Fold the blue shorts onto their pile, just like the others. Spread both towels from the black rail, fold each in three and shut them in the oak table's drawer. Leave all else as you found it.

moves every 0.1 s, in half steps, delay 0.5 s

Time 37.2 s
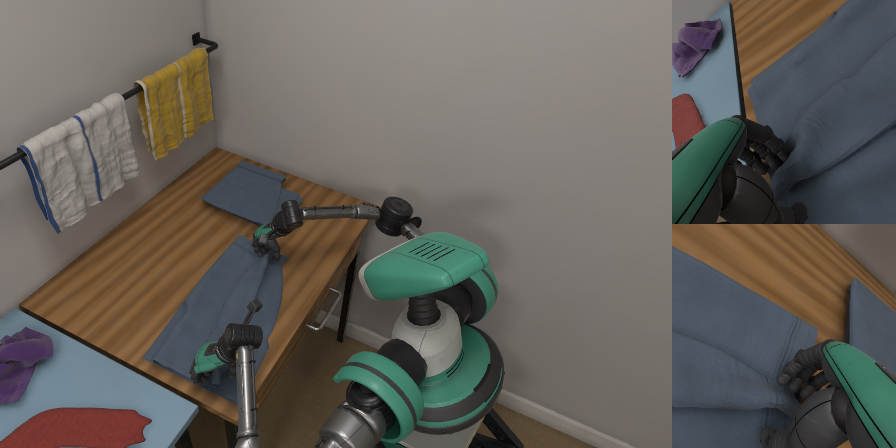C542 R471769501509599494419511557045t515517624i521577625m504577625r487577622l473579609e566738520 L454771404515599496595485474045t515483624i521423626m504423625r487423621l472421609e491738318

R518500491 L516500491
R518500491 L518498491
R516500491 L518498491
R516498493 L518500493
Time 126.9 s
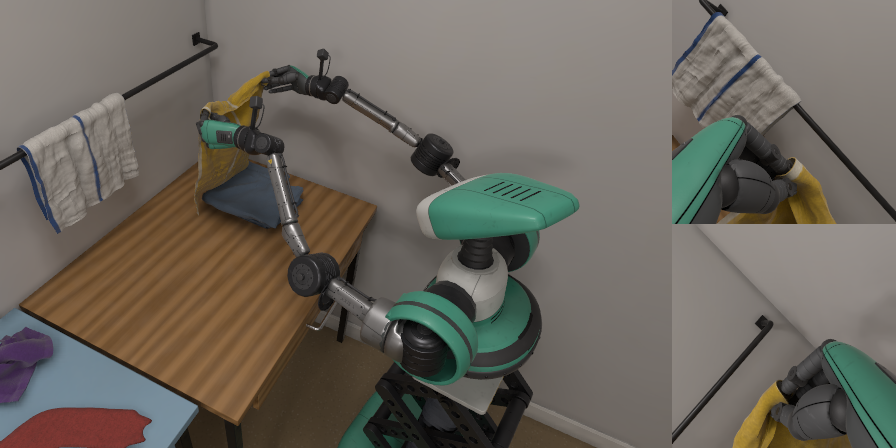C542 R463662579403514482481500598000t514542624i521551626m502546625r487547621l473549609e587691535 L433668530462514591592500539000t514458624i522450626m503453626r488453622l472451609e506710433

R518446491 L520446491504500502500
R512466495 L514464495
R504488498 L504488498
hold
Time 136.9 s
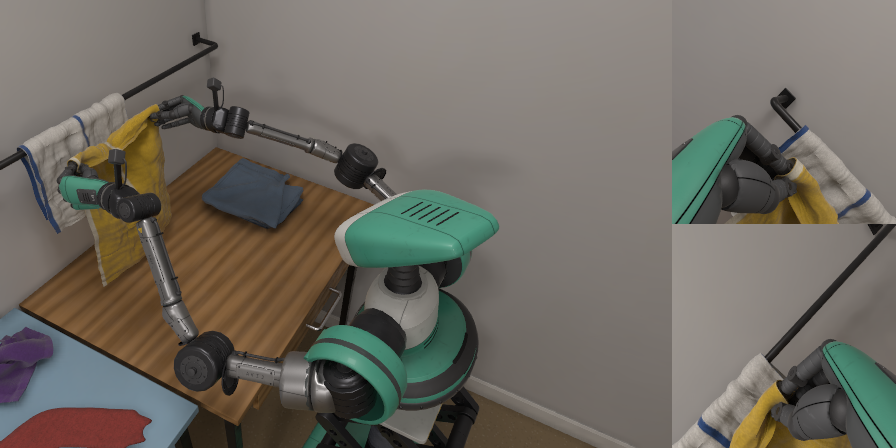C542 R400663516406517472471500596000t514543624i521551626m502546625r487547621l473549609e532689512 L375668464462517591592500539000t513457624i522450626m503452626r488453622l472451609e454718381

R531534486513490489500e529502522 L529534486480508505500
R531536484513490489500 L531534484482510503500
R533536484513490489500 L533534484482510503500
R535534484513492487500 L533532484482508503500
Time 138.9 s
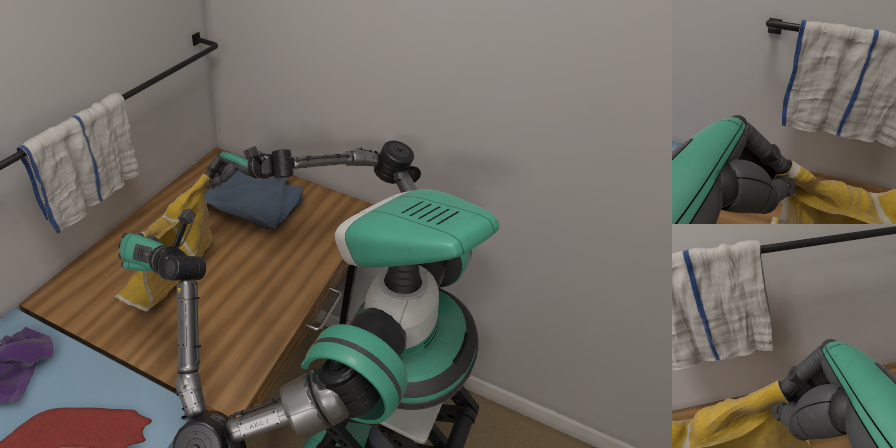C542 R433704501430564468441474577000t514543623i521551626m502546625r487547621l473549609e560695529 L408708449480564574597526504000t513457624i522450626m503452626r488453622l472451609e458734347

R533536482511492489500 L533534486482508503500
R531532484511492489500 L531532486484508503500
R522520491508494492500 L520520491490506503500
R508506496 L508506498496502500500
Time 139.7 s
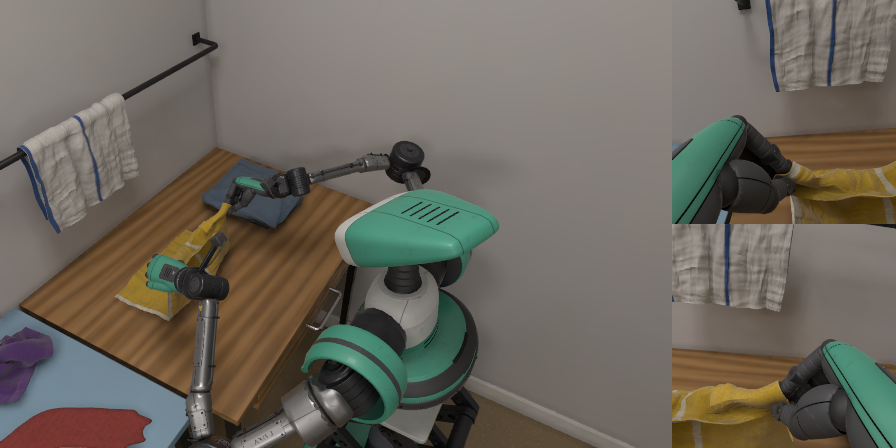C542 R447720495444579475429470564000t514543623i521551626m502546625r487547621l473549609e568696531 L422723442484579559594530486000t513456624i522450626m503452626r488453622l472451609e463734336

hold
hold
hold
hold
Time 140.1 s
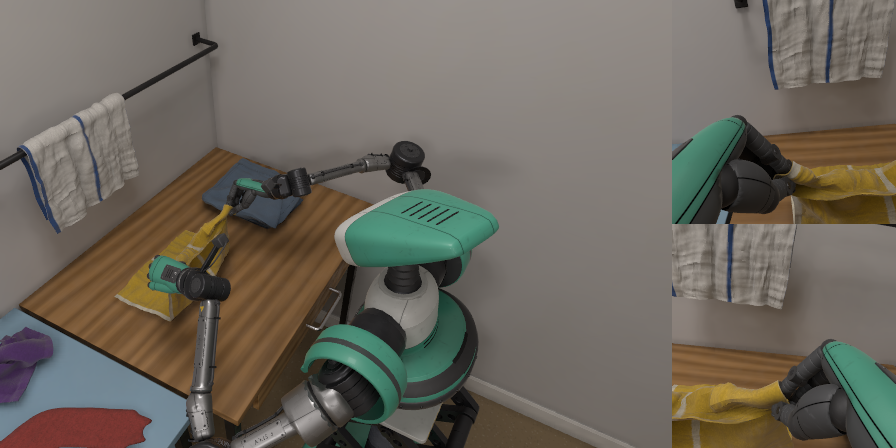C542 R447720495445580475428471563000t514543623i521551626m502546625r487547621l473549609e568696531 L422724442484580558594530485000t513456624i522450626m503452626r488453622l472451609e463734335

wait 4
B498500500
B489499500
B474498500
L508494496 B459496500
B449495500
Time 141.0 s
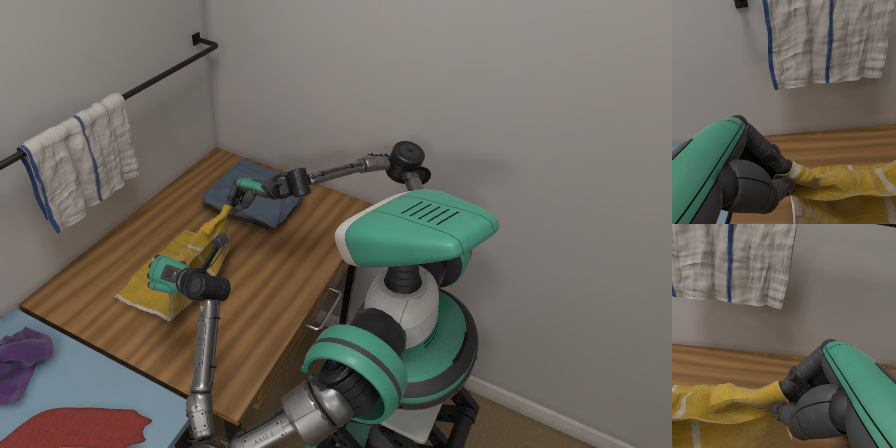C542 R447720495445580475428471563000t514543623i521551626m502546625r487547621l473549609e568696531 L422723442484580558594530486000t513456624i522450626m503452626r488453622l472451609e463734335

B447495500
B452496500
B463497500
B479499500
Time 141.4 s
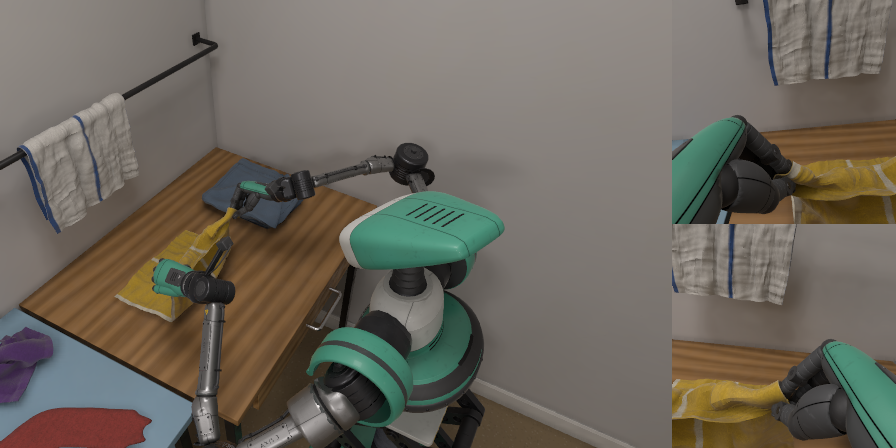C542 R452721492446580474428471563000t514543623i521551626m502546625r487547621l473549609e573696529 L427725440485580558595529485000t513456624i522450626m503452626r488453622l472451609e467734333

hold
hold
hold
hold
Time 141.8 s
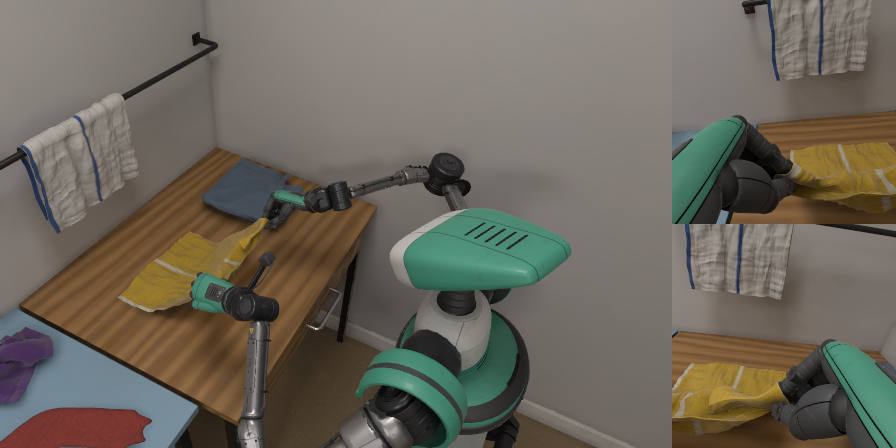C542 R475719482445579475428470563000t514543623i521551626m502546625r487547621l473549609e593696520 L450723429483579558594530486000t513456624i522450626m503452626r488453622l472451609e487734324

hold
hold
hold
hold
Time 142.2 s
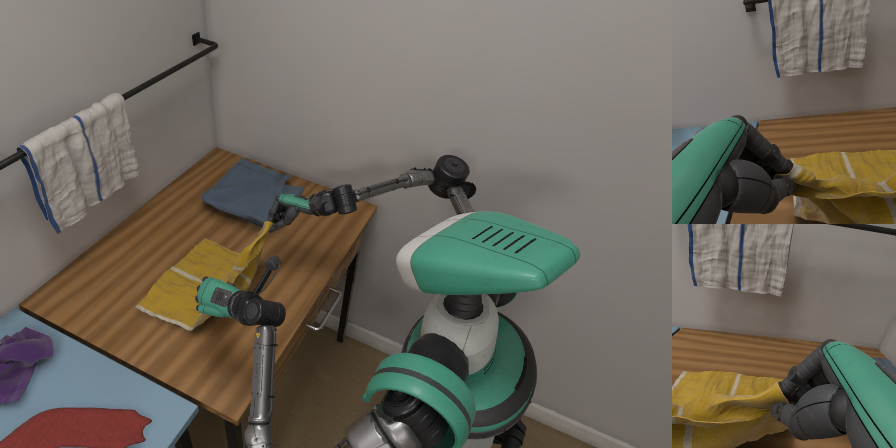C542 R476720481445580475428471563000t514543623i521551626m502546625r487547621l473549609e597696518 L451724428484580558594529486000t513456624i522450626m503452626r488453622l472451609e492734321

hold
hold
hold
hold
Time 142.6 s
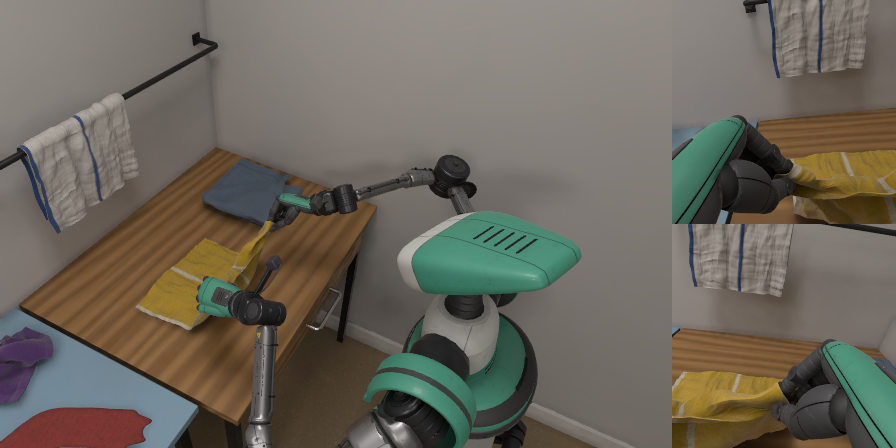C542 R477720481445580475428470563000t514543623i521551626m502546625r487547621l473549609e597696518 L452723428484580558594530486000t513456624i522450626m503452626r488453622l472451609e492734322

R502502500 L502502500
R508516496506496496500 L508516498492504502500
R515530489511492489500 L518530493484508503500
R519536487515490487500 L522536491482508503500
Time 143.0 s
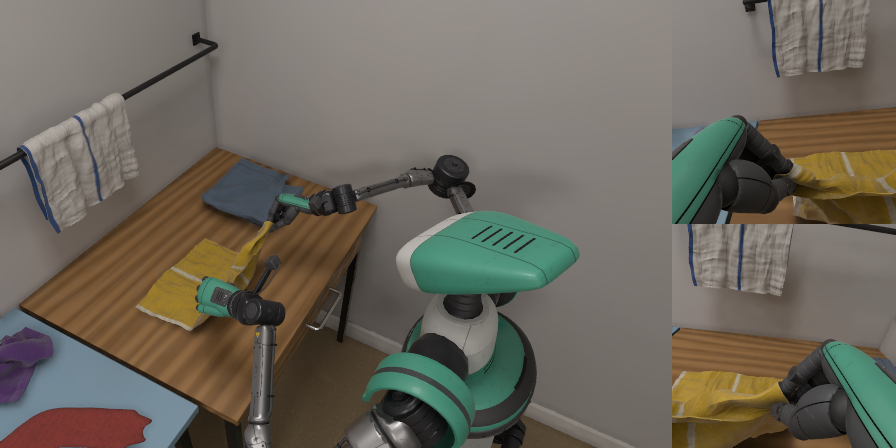C542 R476720481445580475428471563000t514543623i521551626m502546625r487547621l473549609e597696518 L451724428484580558594530485000t513456624i522450626m503452626r488453622l472451609e492734322

R521538487515490487500 L522536491480508505500
R521538487515492487500 L522538493480510505500
R519538489515492487500 L522538493480510503500
R519538487515490487500 L522538493480508503500
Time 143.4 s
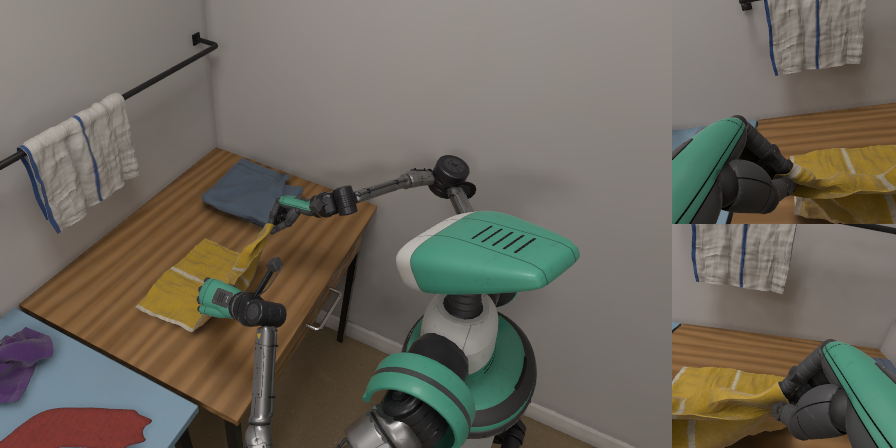C542 R477722480447582476426470561000t514543623i521551626m502546625r487547621l473549609e598697518 L453726428484582556594530482000t513456624i522450626m503452626r488453622l472451609e492734321

R519538487515490489500e496496498 L522536493482508503500
R521538487513490489500 L522538493482510503500
R521538487513490487500 L520538491480510503500
R517540489513492487500 L520540493482508503500
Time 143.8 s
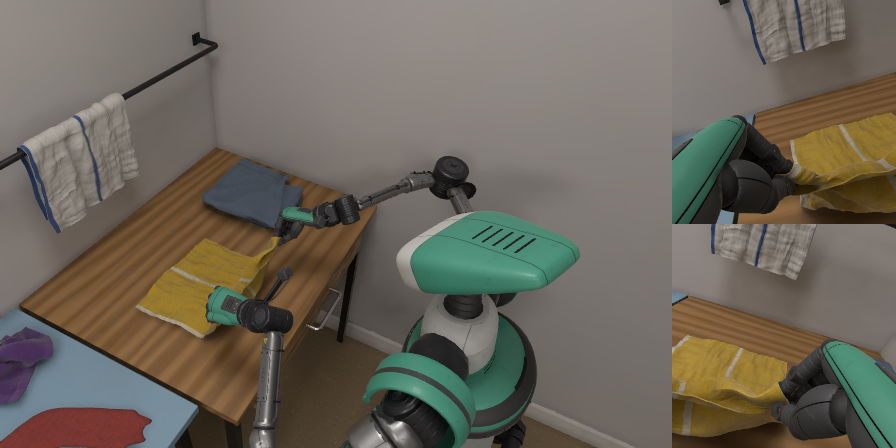C542 R482731478456588483420471553000t514543623i521551626m502546625r487547621l473549609e598697518 L457734425485588545591530472000t513456624i522450626m503452626r488453622l472451609e493734319

R515538489511492489500 L518538495486506505500
R516540491512494491500 L516540495486506503500
R516540491512494491500 L516538493486506503500
R516540491512492491500 L516540493484506503500
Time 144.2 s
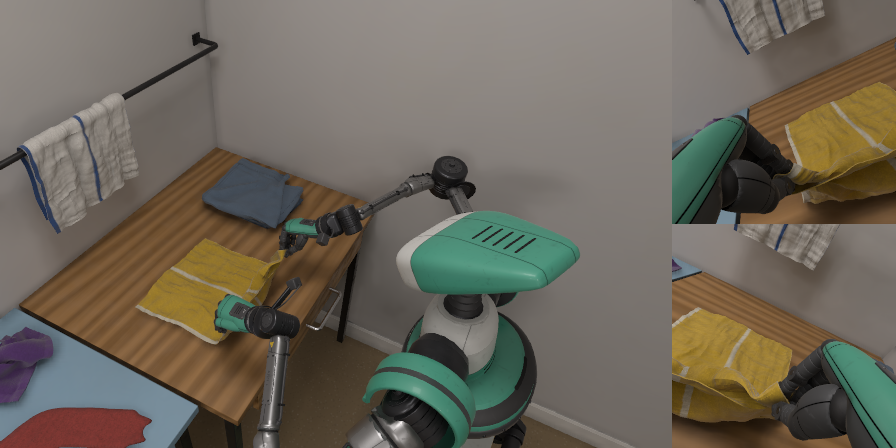C542 R486740476465593490414472544000t514543623i521551626m502546625r487547621l473549609e597697518 L462743423485593533588527462000t513455623i522449626m503452626r488453622l472451609e494734317

R516538491512492491500e488500497 L516538493484506503500
R516540491511494489500 L516540495486508503500
R514536491510494491500 L516536495488508503500e502500498
R508522494506496496500 L510522497492504502500
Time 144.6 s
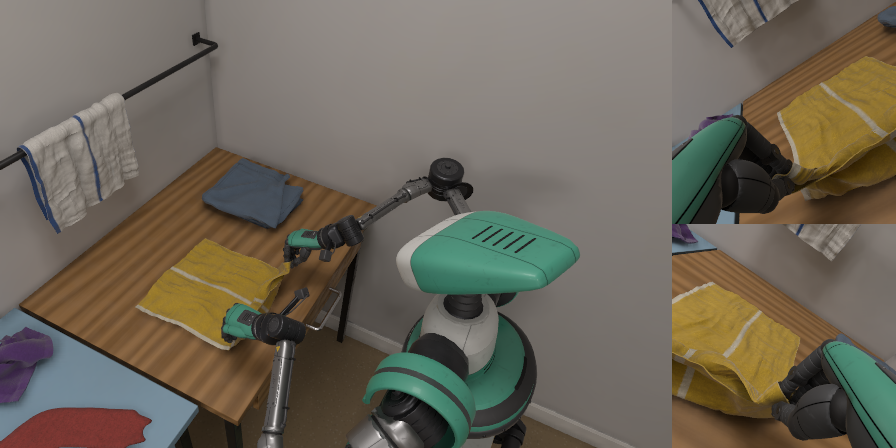C542 R490749474472596498411475537000t514543623i521551626m502546625r487547621l473549609e596699518 L465752422484596523586525455000t513455623i522449626m503451626r488453622l472451609e495735317

R504508498
hold
hold
hold
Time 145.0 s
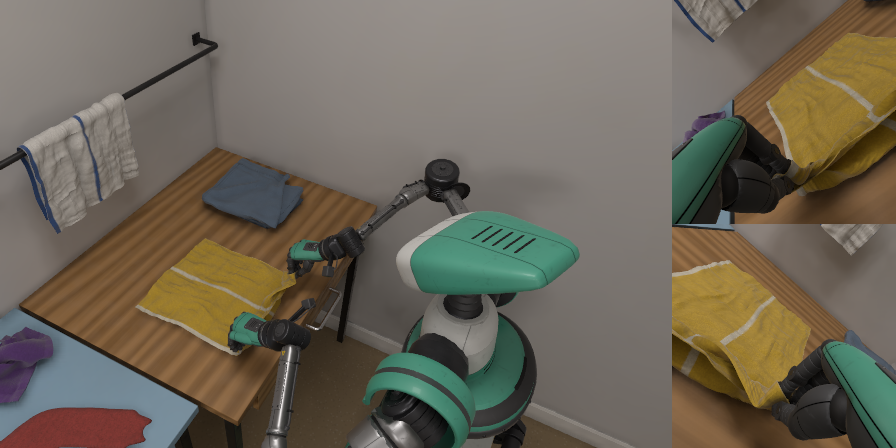C542 R493758472479598505407478530000t514544623i521551626m502546625r487547621l473549609e593700517 L469761420483598514583522448000t513454623i522449626m502451626r488453622l472451609e496737317

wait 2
B493499500
B480498500
B468497500
B464497500
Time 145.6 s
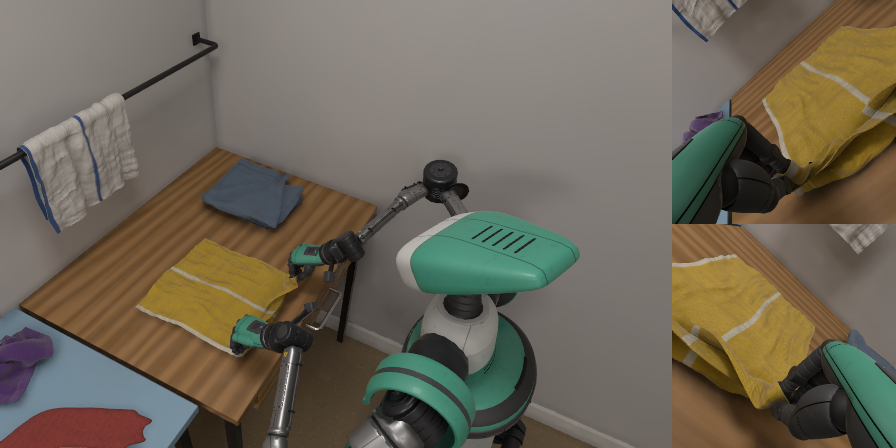C542 R494760472480598506407479529000t514544623i521551626m502546625r487547621l473549609e592701517 L470762420482598511582521447000t513454623i522449626m502451627r488453622l472451609e496737317

R508494496502500500500 B472498500
B487499500
hold
hold
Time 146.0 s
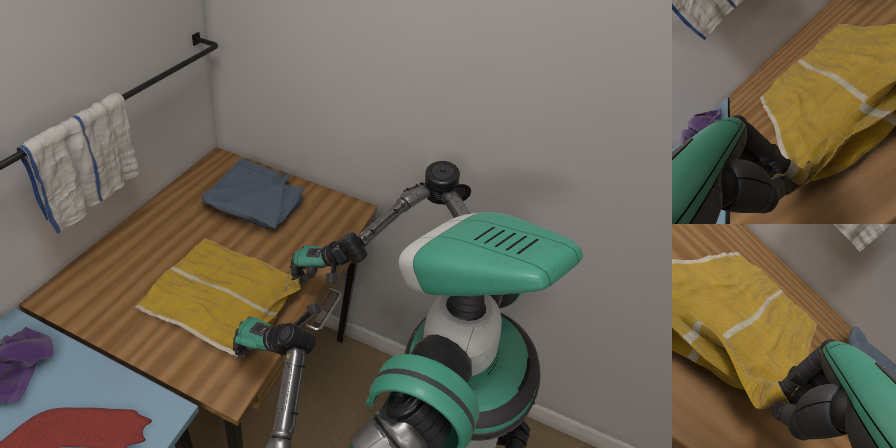C542 R498761470481598505407480529000t514544623i521551626m502546625r487547621l473549609e595701516 L473763418483598511582520447000t513454623i522449626m502451627r488453622l472451609e499737315

hold
hold
L508494496
hold
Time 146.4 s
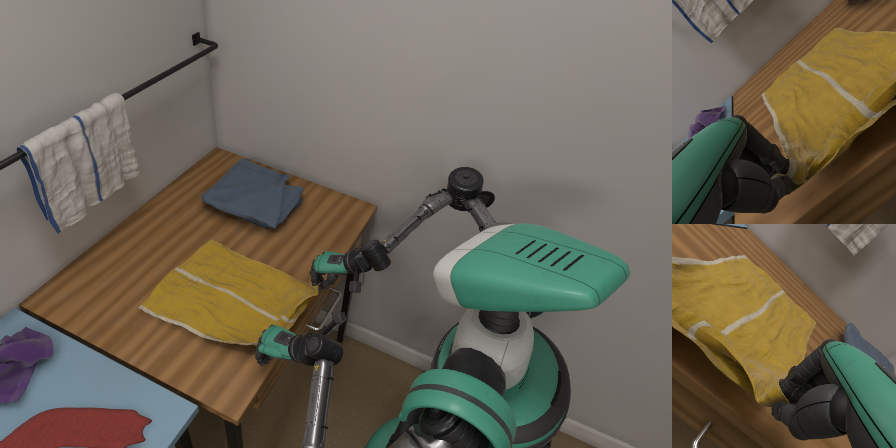C542 R509759464480598507407478529000t514544623i521551626m502546625r487547621l473549609e606700510 L485761413482598512582522447000t513454623i522449626m502451627r488453622l472451609e510737310

hold
hold
hold
hold
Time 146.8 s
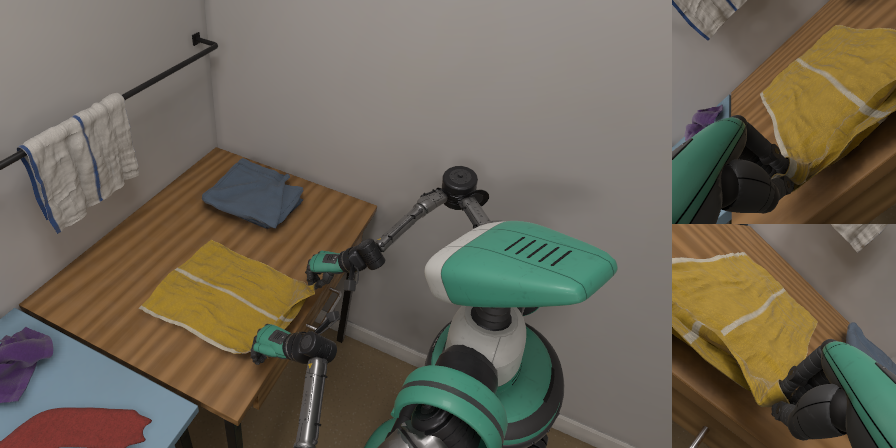C542 R507760466480598506407479529000t514544623i521551626m502546625r487547621l473549609e605700511 L483762414482598512582521447000t513454623i522449626m502451627r488453622l472451609e509737311

R508508500502500504500 L506508496502500504500
R514520499503500510500 L510520491504500508500
R516524497503500512500 L511526489507500510500
R516522497505500512500 L513522489507500510500
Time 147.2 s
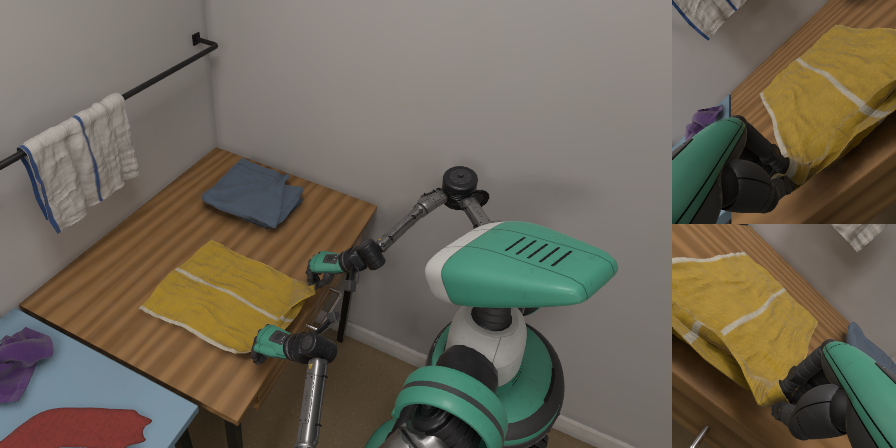C542 R507760466480598506407479529000t514544623i521551626m502546625r487547621l473549609e605700511 L483762414482598511582521447000t513454623i522449626m502451627r488453622l472451609e509737310

R516522499505500512500 L511522489507500510500
R514522499505500512500 L510522491507500510500
R512520499505500510500 L508520492507500510500
R510518499503500510500 L508518492505500510500
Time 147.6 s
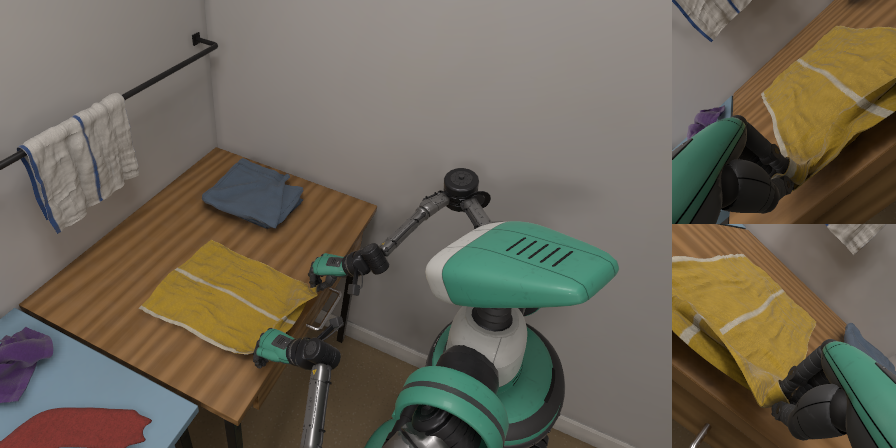C542 R509763465476597507408475529000t514544623i521551626m502546625r487547621l473549609e607702511 L484765413479597514581525447000t513454623i522449626m502451627r488453622l472451609e510737308

R508512500 L506512494502500506500
hold
R500498502502500500500
hold
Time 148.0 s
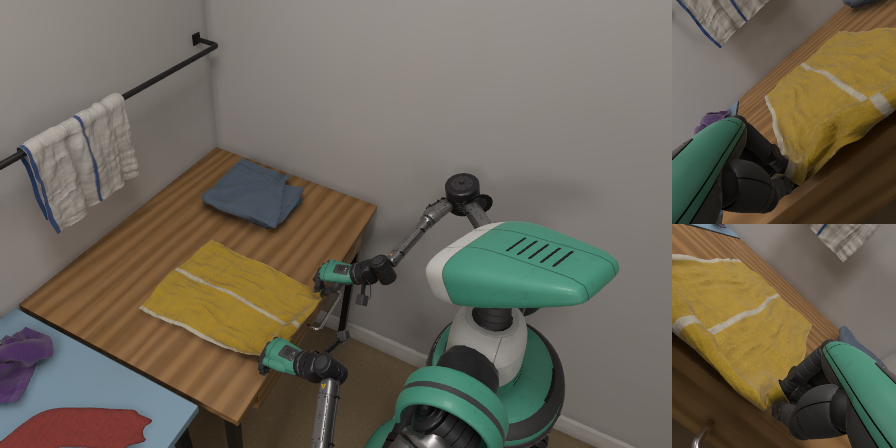C542 R512767465468594510410466528000t514544623i521551626m502546625r487547621l473549609e610707512 L486770411472594519579534449000t513454623i522449626m502451627r488453622l472451609e514738304

hold
Rt505531483i497480490l499500500 Lt506470483m503511493
Rt503518491i499491496m501500498r499509502l497507501 Lt505484492i498509496m502501497r499492501l498493502
Rt501490500i499514501m500519502r499520502l497521502 Lt503512501i499487501m501483500r497478502l497480502
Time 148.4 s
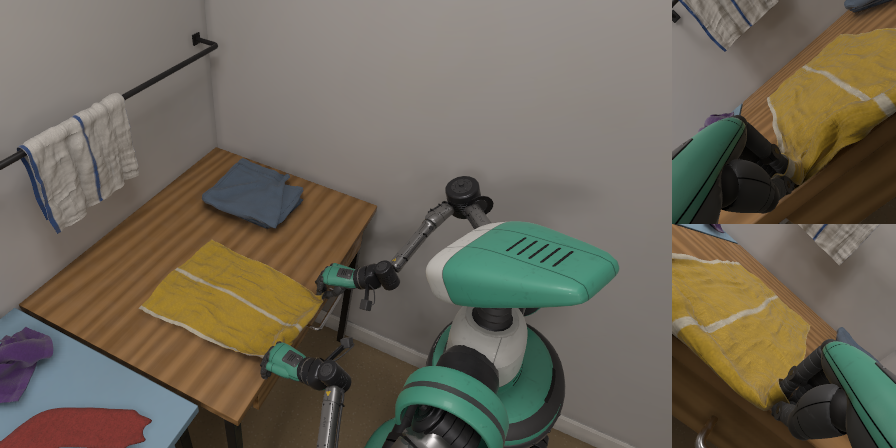C542 R513769465464593511411463528000t514543623i521551626m502546625r487547621l473549609e611710512 L487772410469593521578537450000t513454623i522449626m502451627r488453622l472451609e516738302

Rt500470501i500524500m500530502r500532500l499528501 L498498498t503529502i500473500m501474500r498470500l500468500
Rt501465501i499525499m501526500r500523499l502525498 L498498498500502502500t503535503i499472499m501473499r500474499
R500498500t500477501i499519499m502513499r502510499 L500498500500502500500t500525500m501484498r502487498
R502490500500500496500t500492500m501508499r501506499l502507498 L502492500498500496500t499511499m501492499r502494499l502495498
R504482500498500494500l501503500 L502482498496500494500
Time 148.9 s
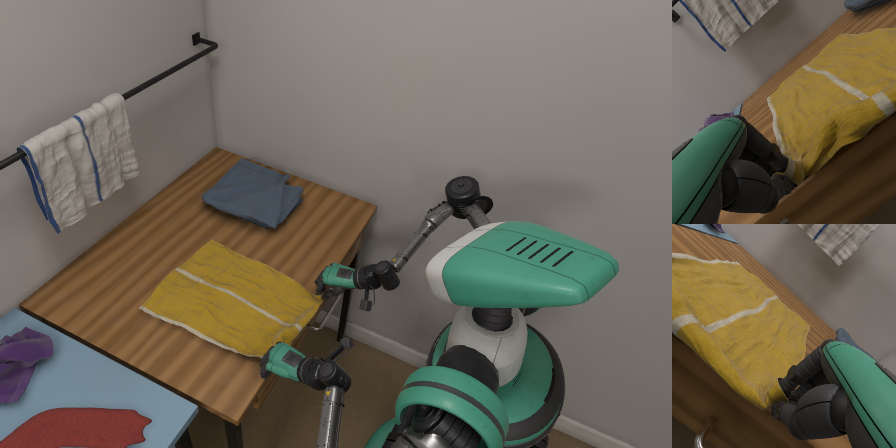C542 R513769465464593511411463527000t515544623i522552626m502549625r487552623l471554610e611709512 L487772410469593521578537450000t513453622i522448626m502448626r487448623l471447611e516738302

R504480500498500492500i500501500 L502478498496500492500
R502478500497500490500e500474502 L500476498494500492500l500499500
R494466502495500486500 L494466502493500488500
R486454507493500484500 L488454507491500486500t500499500
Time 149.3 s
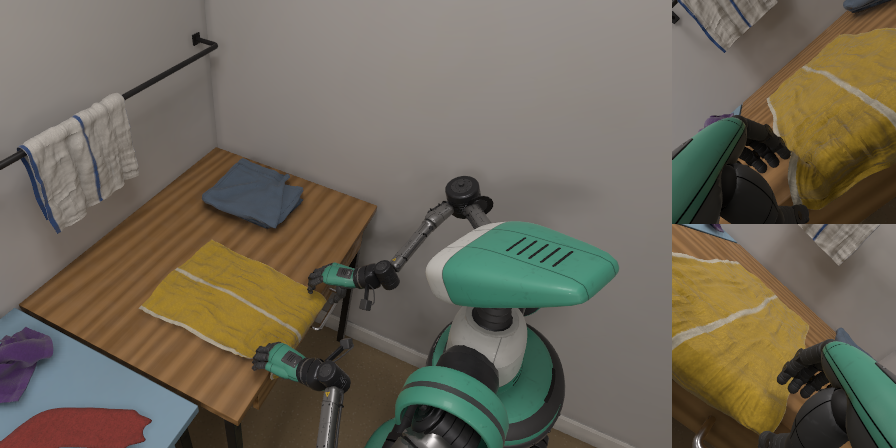C542 R513769465465593511411463527052t515511624i521580625m504577626r487578622l472582609e611709512 L487772410469593520578537449053t515487624i521419626m503420625r487419622l472418610e516738301

R484448507493500482500 L486446509489500485500
R484448505495500482500 L487448511489500485500
R490466503497498490500 L492468506
hold
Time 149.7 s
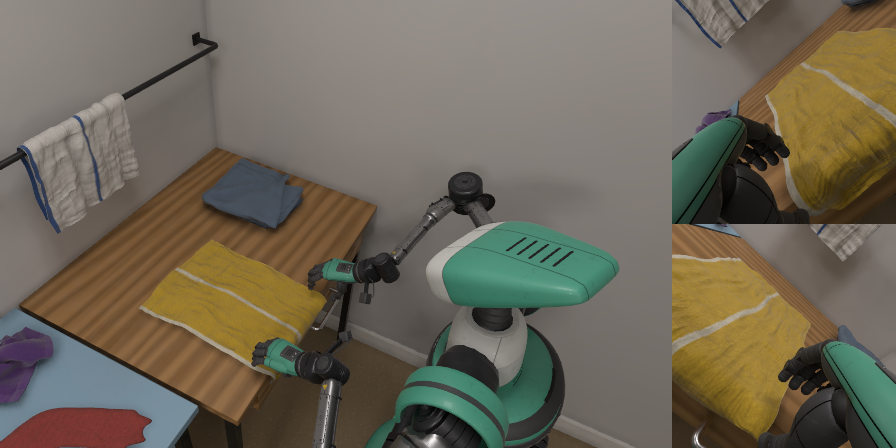C542 R514764465471595510409469528056t515511624i521582625m504581625r487583622l472585609e611706512 L487767409474595516579530447056t515489624i521418625m504418625r488418622l473416609e514736302

hold
hold
hold
R500500500
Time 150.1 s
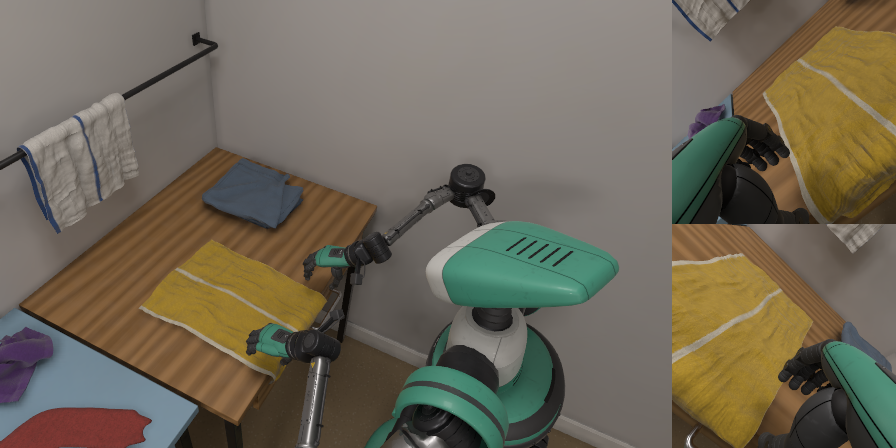C542 R511754467483598506406482529056t515511624i521582625m504582625r487583622l472584609e609699511 L484756411485598510582518446055t515488624i521418625m504418625r488418622l473416609e509735309

B505500500
L500498500 B514500500
B523501500
R492504504498500498500 B529501501
R494504502 B532501501
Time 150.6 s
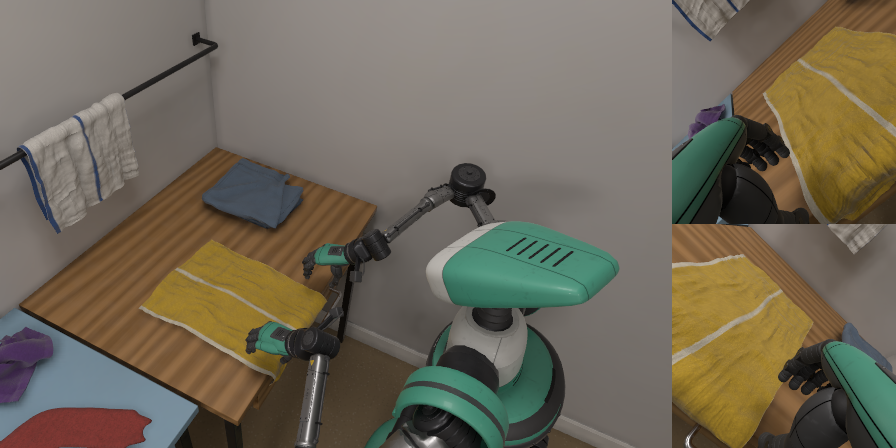C542 R511754467483598506406482528056t515511624i521582625m504582625r487583622l472584609e609698511 L485756411485598510582518446055t515488624i521418625m504418625r488418622l473416609e508735310

B530501500
B525501500
L504496498500500500500 B517500500
hold
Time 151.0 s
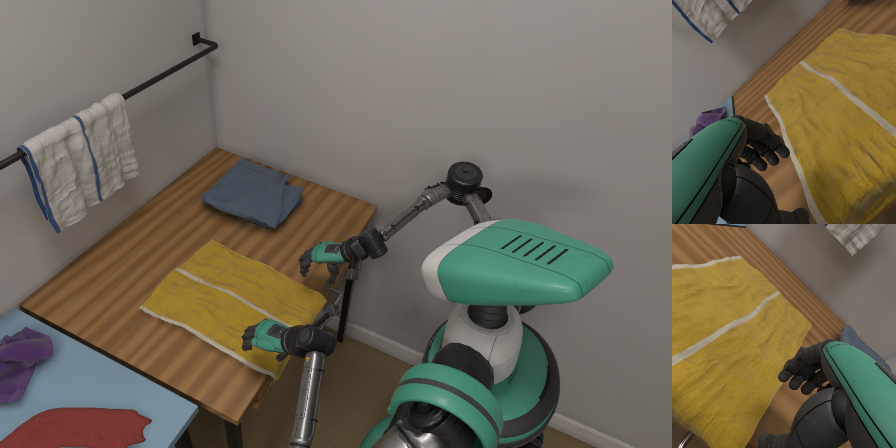C542 R507753469482598506406481528056t515511624i521582625m504582625r487583622l472584609e605698514 L481756413484598510582518446055t515488624i521418625m504418625r488418622l473416609e504735312

hold
hold
L504498498
hold
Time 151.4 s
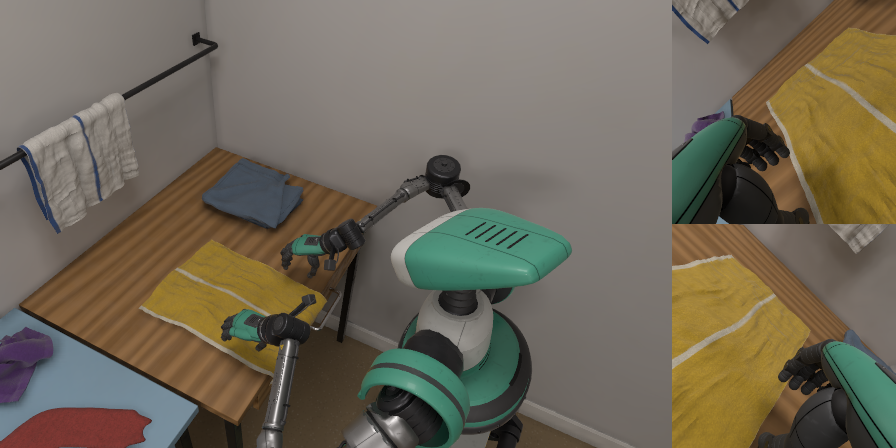C542 R494754475483598505406483528056t515511624i521582625m504582625r487583622l472584609e593698520 L468756420485598509582518446055t515488624i521418625m504418625r488418622l473416609e492735318

hold
hold
hold
hold
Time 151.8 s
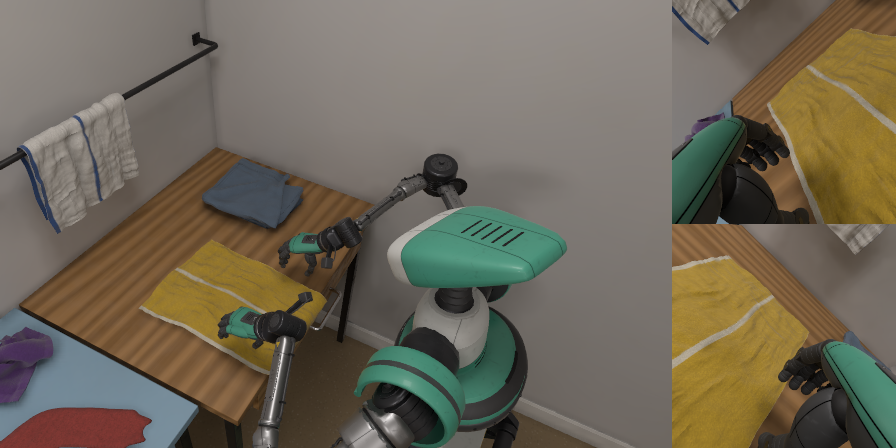C542 R494753476483598505406482528056t515511624i521582625m504582625r487583622l472584609e592698521 L467756420485598509582518446055t515488624i521418625m504418625r488418622l473416609e491735319

hold
R469506514498500496500 L471506518498500496500
R440512529498500492500 L442512533496500492500
R426516536497500490500 L428516542496500492500
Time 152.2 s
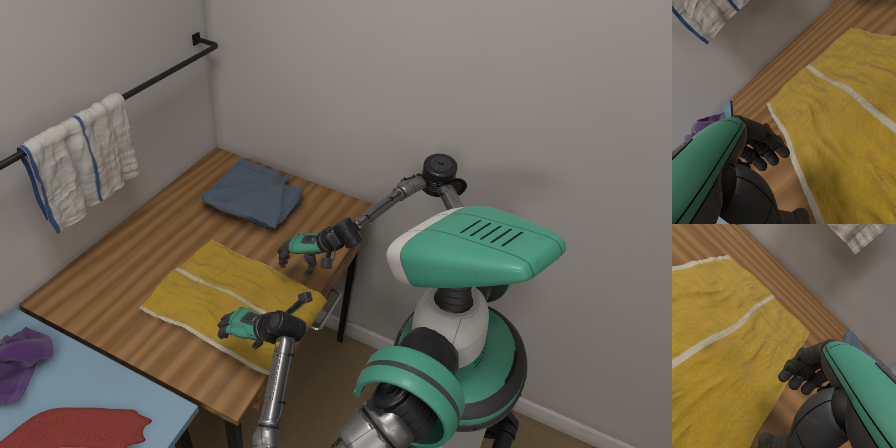C542 R493754476483598505406482528056t515511624i521582625m504582625r487583622l472584609e592698521 L467756420485598509582518446055t515488624i521418625m504418625r488418622l473416609e491735319

R426516534498500492500e445498483 L428514542496500492500
R430514534498500492500e443496479 L430512540496500492500
R430512534498502492500e447500479 L432512540496500494500
R430514534498502492500e443506475 L432514540496500494500
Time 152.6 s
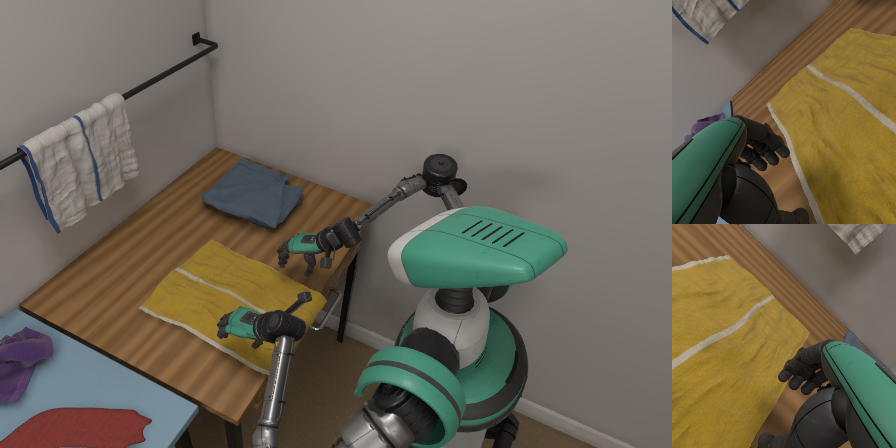C542 R491754477484599505406483528056t515511624i521582625m504582625r487583622l472584609e590698520 L465756421486599509582517446055t515488624i521418625m504418625r488418622l473416609e490735321

R432516532498500492500e444510473 L432516540496498494500
R445522527498500494500e455514476 L446520531496498494500
R463526518498500496500e469514482 L463524520498500496500
R473530514500500496500 L473530514
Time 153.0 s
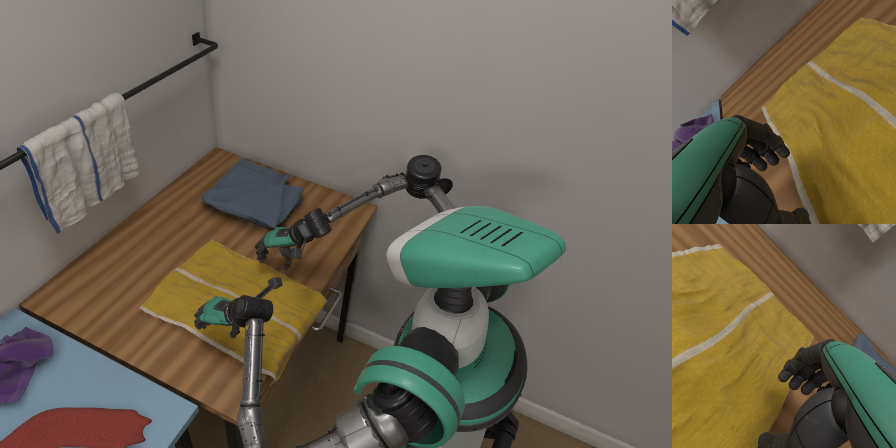C542 R475757484492600503405491529056t515511624i521582625m504582625r487583622l472584609e578698517 L450760430493600505583508445055t515488624i521418625m504418625r488418622l473416609e486737333

R475528511500500498500 L473528514500500498500
R482524509 L482526509
R492520504 L492518504
R500516502 L498516500
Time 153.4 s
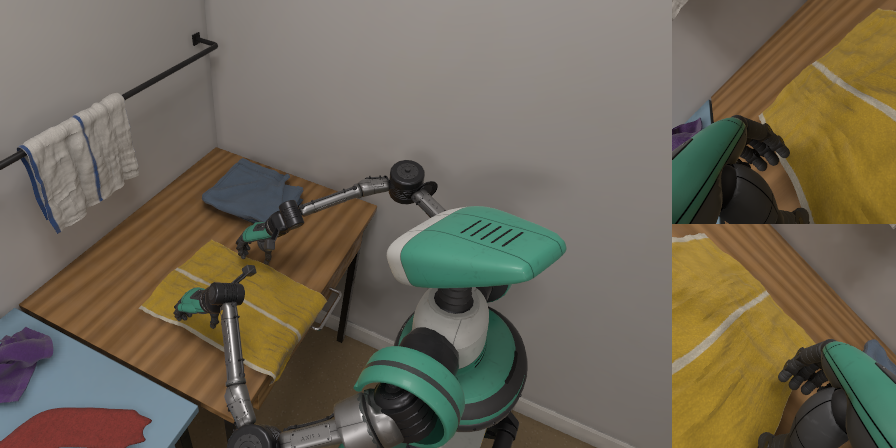C542 R461761491498600501404498529056t515511624i521582625m504582625r487583622l472584609e567700512 L437764438498600501584502445055t515488624i521418625m504418625r488418622l473416609e483737345

R502514500 L500514500
R500508500 L500508500
hold
L500500500
